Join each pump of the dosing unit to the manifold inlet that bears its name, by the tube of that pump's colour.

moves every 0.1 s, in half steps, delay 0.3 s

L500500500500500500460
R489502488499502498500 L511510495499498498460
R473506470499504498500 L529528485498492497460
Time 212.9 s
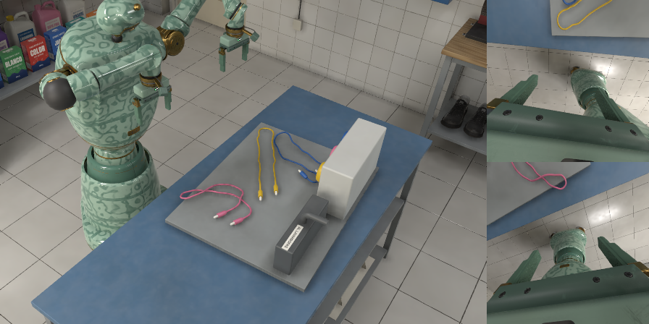C541 R440759600499600500431500427110e383709555 L506755683501600500432501426110e481695752

R456510450498508497500 L546548476495488496469
R442514433495510496500 L563564469493484493500
R435514426495510496500 L573570465492482491500
R432514425495510496500 L577574464493482490500
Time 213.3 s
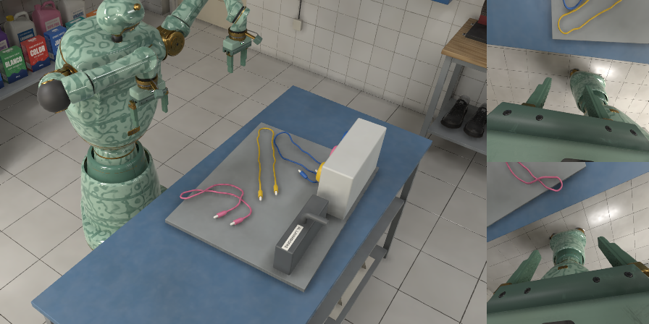C541 R434760594501600499429500430110e375711552 L512761680503600499436501423040e486697749

R433516422495512496500 L577574464493482490500
R433516422495512496500 L575574464492482488500
R434516424493512497500 L575572464492482488500
R434516424493512497500 L577572464493482490500e544534448
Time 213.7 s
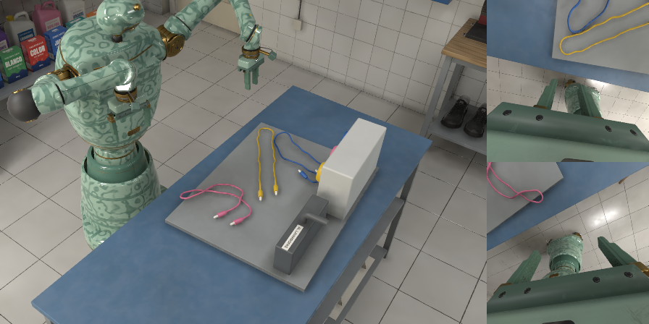C541 R422763580504600496425500434110e359715548 L526775674508600495445501416040e494700743

R433516422493512497500 L579574463495482489500
R433516422493512497500 L577574464494482487500
R433516422493512497500 L568564468495484489500
R433516422493512497500 L554550476496486491500
